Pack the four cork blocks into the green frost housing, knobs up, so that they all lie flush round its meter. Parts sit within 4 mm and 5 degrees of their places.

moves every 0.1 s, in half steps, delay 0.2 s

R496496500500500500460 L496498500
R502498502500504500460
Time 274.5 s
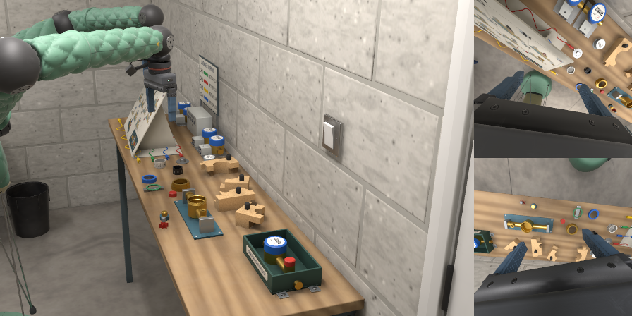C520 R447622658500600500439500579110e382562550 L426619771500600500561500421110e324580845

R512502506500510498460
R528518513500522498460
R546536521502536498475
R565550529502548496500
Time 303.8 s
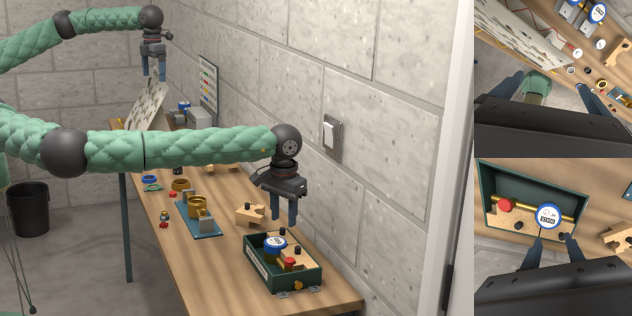C520 R531669585502600502435500576043e406608551 L426619771500600500561500421110e324580846

R448496593496558510500
R450496595498558510500
R450498593500560510500
R452496593500558510500
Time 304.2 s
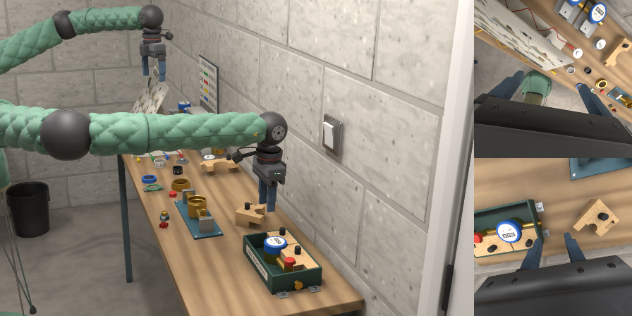C520 R520669609495600499480500598043e407599554 L426619771500600500561500421110e324580846

R456496583500550510500
R464498569502542508500
R473506549502530504500
R483514528502518502500
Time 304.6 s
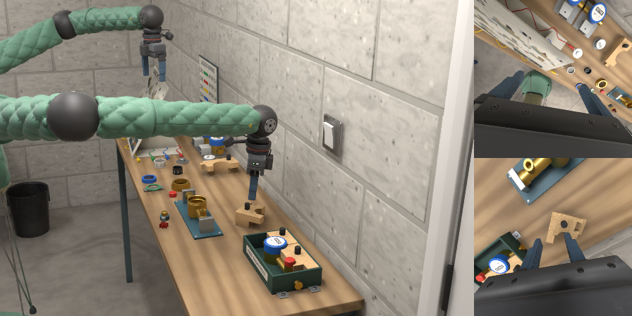C520 R512669625489599501513501599043e410591559 L426619771500600500561500421110e324580846

R490516514502510502500
R494514502
R496506498
R496500498
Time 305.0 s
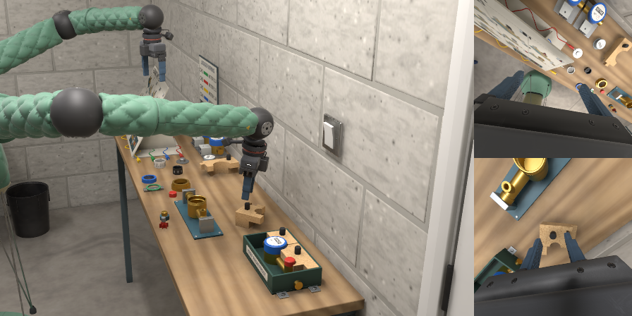C520 R510674629487599503522500598043e411591561 L426619771500600500561500421110e324580845

hold
R494496500
hold
R496496498
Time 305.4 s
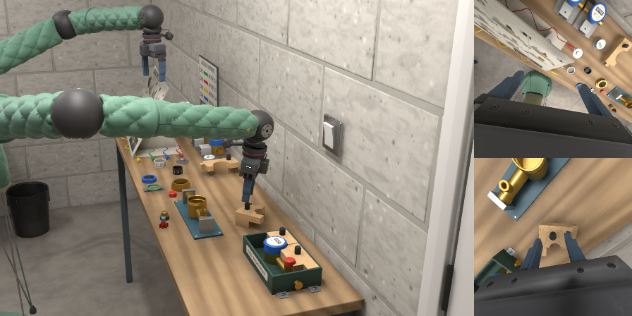C520 R510674629488599503522500598043e411591561 L426619771500600500561500421110e324580846

hold
hold
R494494498
R494494496
hold
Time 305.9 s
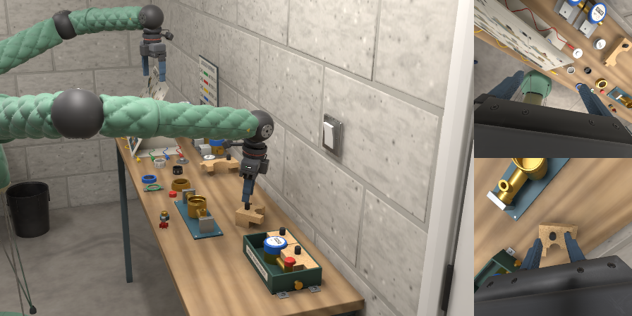C520 R510674629488599503522500598043e411591561 L426619771500600500561500421110e324580846

hold
hold
R496506498500500500486
R494518496
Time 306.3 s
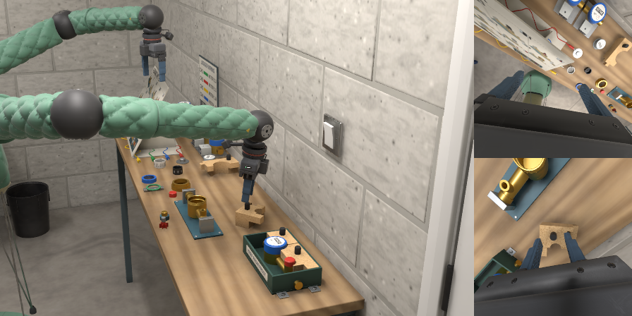C520 R510674629488599503522500598043e411591560 L426619771500600500561500421110e324580846

R494524496
R496524496
R496516498
R494508498
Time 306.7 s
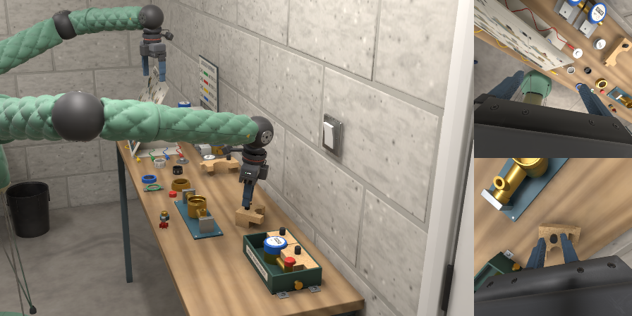C520 R510680628487599503522500598029e412593561 L426619771500600500561500421110e324580846

R494500498
R496496498
R496496498500500500470
hold
hold
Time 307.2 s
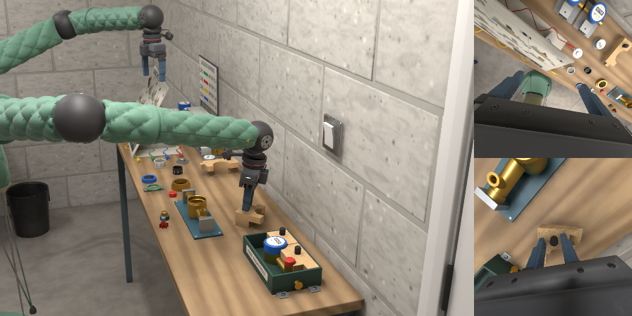C520 R510682628487599503522500598029e412594561 L426619771500600500561500421110e324580846

hold
hold
hold
R494480500
R494462498
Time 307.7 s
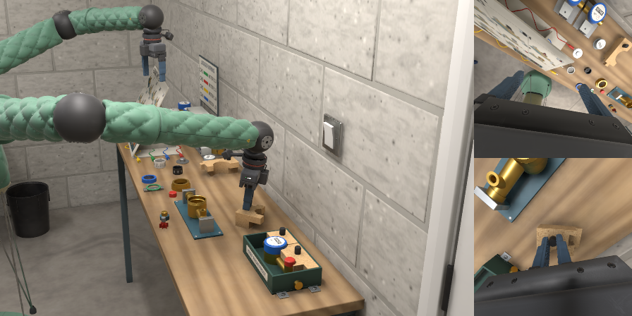C520 R510682628487599503522500598014e412594561 L426619771500600500561500421110e324580846

R496438496
R498420490500498500500
R499416476500492500500
R503426458500488500500
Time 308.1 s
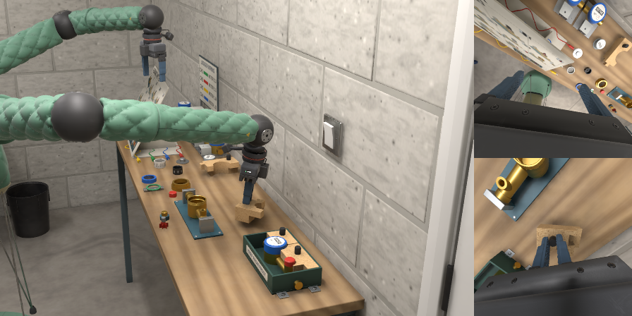C520 R511670627487599503521500598014e410591559 L426619771500600500561500421110e324580846

R507452436500482500500
R512474414498476500500e496506494
R516488394498468500500e496514492
R517492380500464500500e498518492
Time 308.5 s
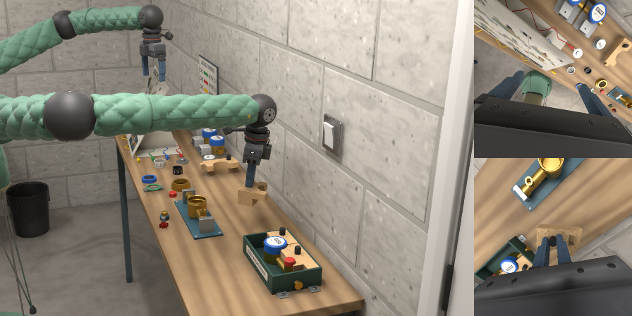C520 R513660614487599501508500600014e407594555 L426619771500600500561500421110e324580845

R515496374500462500500e496518492
R515494374498464498500e500510496
R517492372498462498500e502508500
R517494374498462500500e510506508
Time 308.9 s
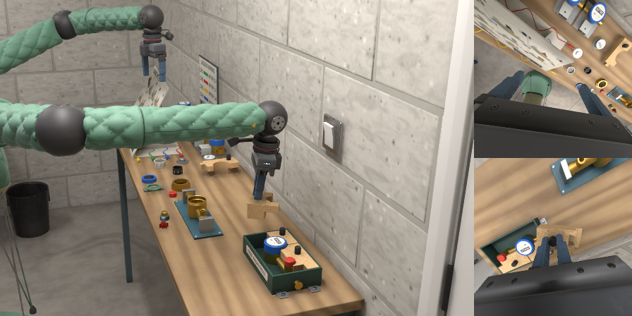C520 R519660588487599499481499598014e404599551 L426619771500600500561500421110e324580846

R515498378498464500500e514504512
R515496382498464500500
R512494398498470498500
R508496416498474498500
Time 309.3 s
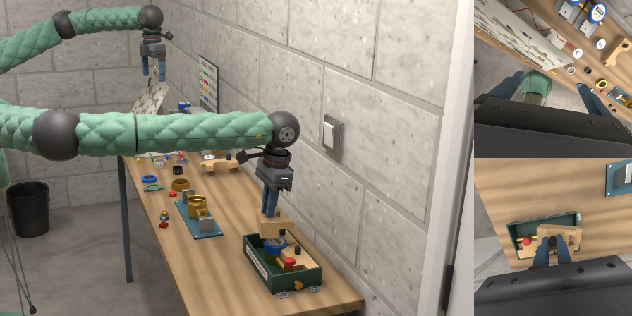C520 R524660562487599495454499589014e404600551 L426619771500600500561500421110e324580846

R503496440498482498500
R497500460500488500500
R493512478
R490522492
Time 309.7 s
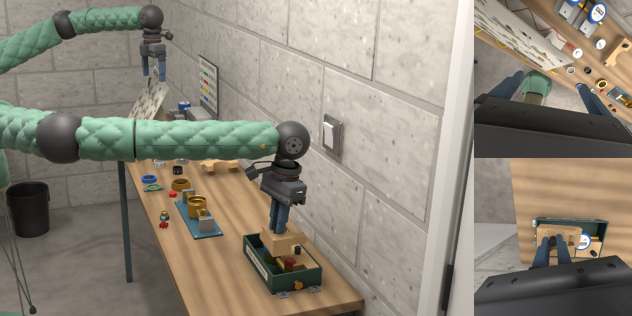C520 R527660548488599493442499581014e406602552 L426619771500600500561500421110e324580846

R488522498
R488514500
hold
hold
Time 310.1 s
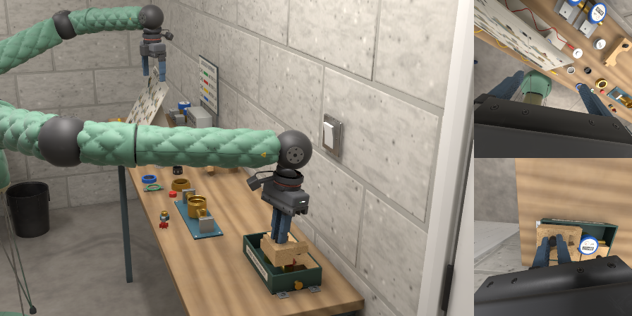C520 R528665547488599493441498581014e406605552 L426619771500600500561500421110e324580846

hold
hold
hold
R488496502
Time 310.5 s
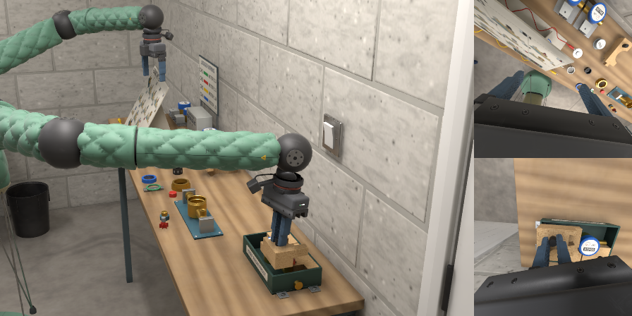C520 R528665547488599493441499581014e406605552 L426619771500600500561500421110e324580846

hold
hold
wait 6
R486494500
R486496502498500498500e508488510
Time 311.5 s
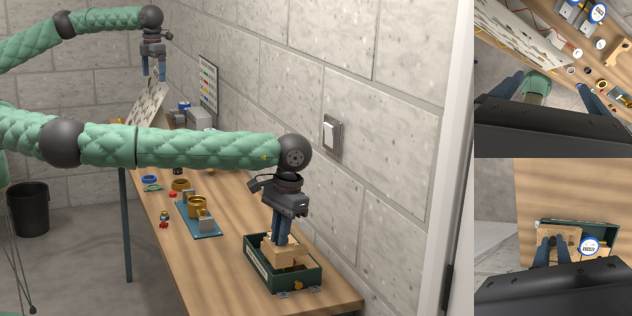C520 R528666547488599493441499581014e406605552 L426619771500600500561500421110e324580846

R486498502
R486500500
R486506498
R488508498
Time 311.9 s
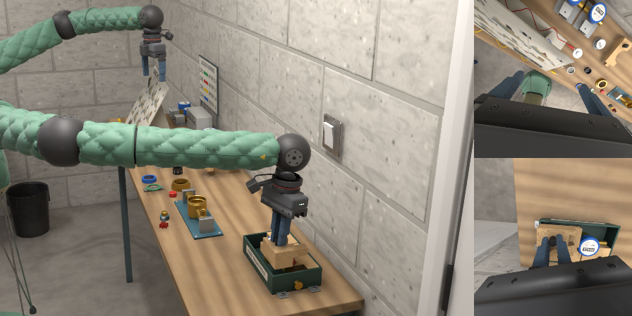C520 R527666548489599492441500581014e405604551 L426619771500600500561500421110e324580846

R488506500
R486506500
R486506500
R488504500
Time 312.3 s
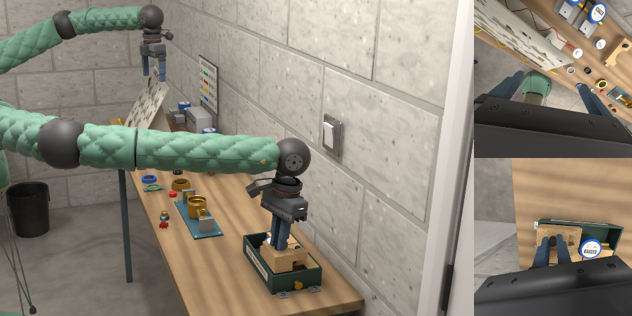C520 R527670547489599492441500581014e405605551 L426619771500600500561500421110e324580846

R488504500
R486506500
R486506500
R486504498
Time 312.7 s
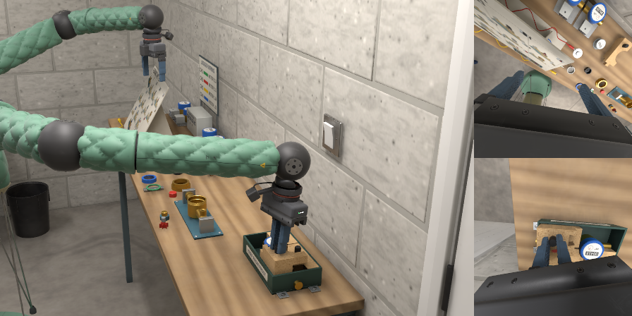C520 R527672548489599492441500581014e406607551 L426619771500600500561500421110e324580846

R486506500e514494512
R486506500
R486504500
R486504500
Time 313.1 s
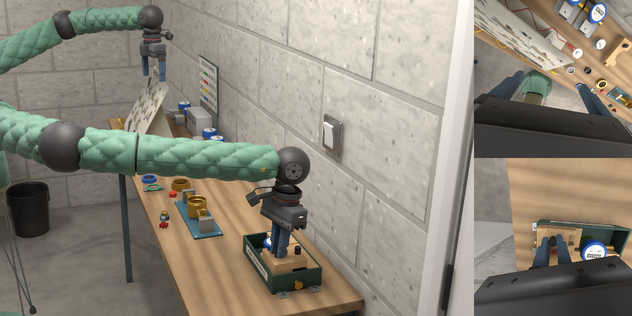C520 R527674548489599492441500581014e406607551 L426619771500600500561500421110e324580846

R486504500
R486506500
R486506498
R486506498
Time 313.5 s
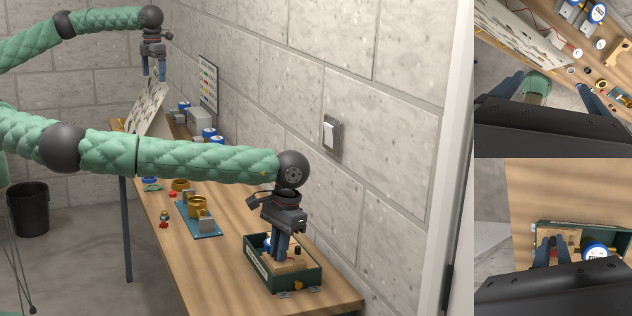C520 R527677547489599492441500581014e406608551 L426619771500600500561500421110e324580846

R486504498
R484504500
R484502500
R486500498
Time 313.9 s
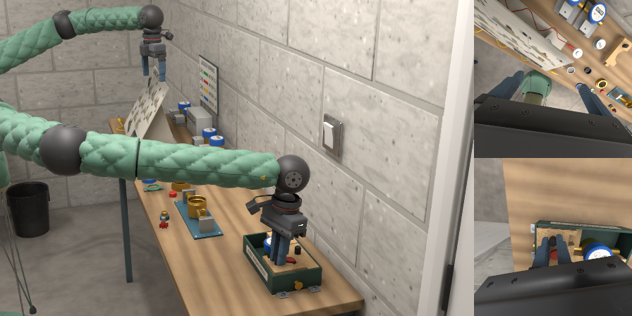C520 R527679547489599493441500581014e406609551 L426619771500600500561500421110e324580846

R486498498
hold
hold
R486494500500500500510
hold
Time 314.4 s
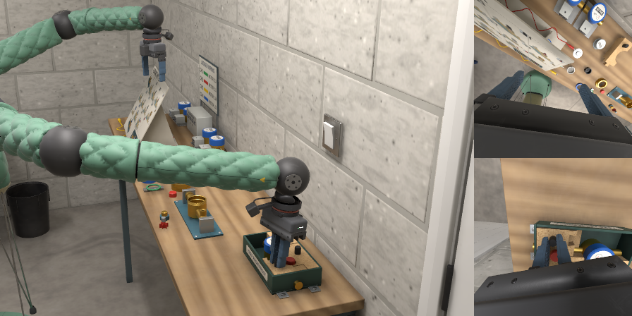C520 R527680547489599492441500581014e406610551 L426619771500600500561500421110e324580846

hold
hold
hold
hold
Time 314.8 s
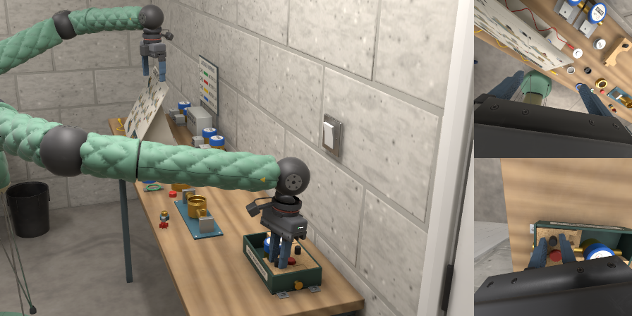C520 R528680547489599492441500581024e406609551 L426619771500600500561500421110e324580846

hold
R484484498
R484472500
R486454504
R484444510500500498519
R481450526
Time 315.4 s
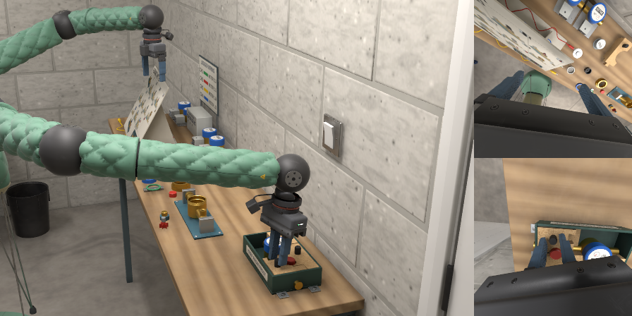C520 R527676548489599492441500581024e406608551 L426619771500600500561500421110e324580846

R479466546500500498500
R476482571500500498500
R474492591502500496500
R471494611504502496500
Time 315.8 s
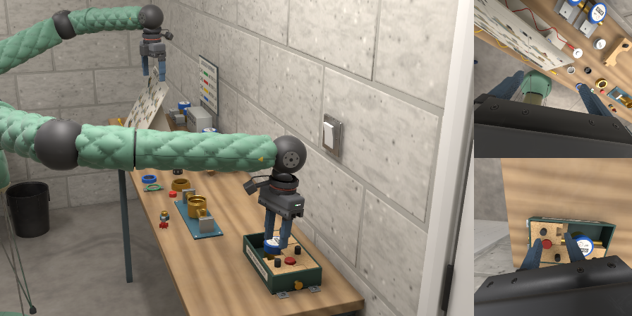C520 R525669560491599492441501581043e404604550 L426619771500600500561500421110e324580846

R469494623504502496500
R469496625504500494500e512518506
R469496627504500494500e516518510
R469494629504502496500e520514516
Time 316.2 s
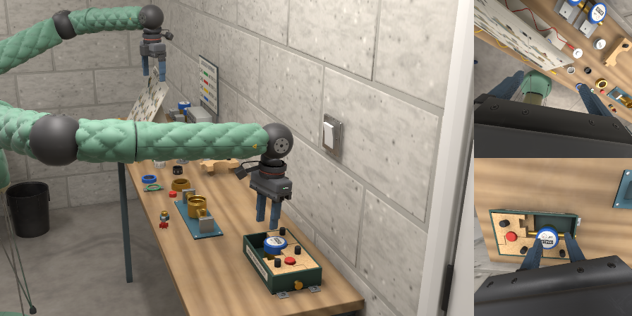C520 R521669583494600494442501582043e402602549 L426619771500600500561500421110e324580846

R471496627504502496500
R473498629506500496500
R473498627506500496500
R473496627506502494500
